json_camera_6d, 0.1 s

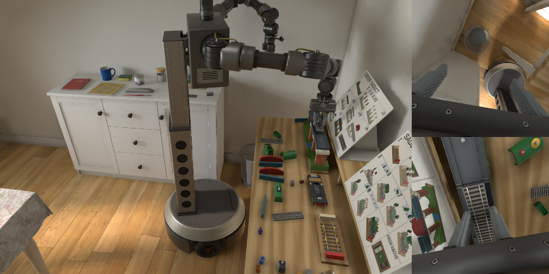R 562 -70 1473, 3 84 54, -99 -6 15, 32. L 413 -507 1973, 3 84 54, 7 54 -84, 110. Base. Camera 1716, -3 -84 -54
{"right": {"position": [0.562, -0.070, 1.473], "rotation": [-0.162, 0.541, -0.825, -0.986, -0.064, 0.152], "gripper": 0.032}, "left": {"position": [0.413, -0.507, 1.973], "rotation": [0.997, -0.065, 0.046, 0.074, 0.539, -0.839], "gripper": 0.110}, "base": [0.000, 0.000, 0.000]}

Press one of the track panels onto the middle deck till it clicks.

{"right": {"position": [0.565, -0.070, 1.473], "rotation": [-0.177, 0.540, -0.823, -0.984, -0.074, 0.163], "gripper": 0.001}, "left": {"position": [0.413, -0.508, 1.973], "rotation": [0.997, -0.066, 0.046, 0.075, 0.539, -0.839], "gripper": 0.110}, "base": [0.000, 0.000, 0.000]}
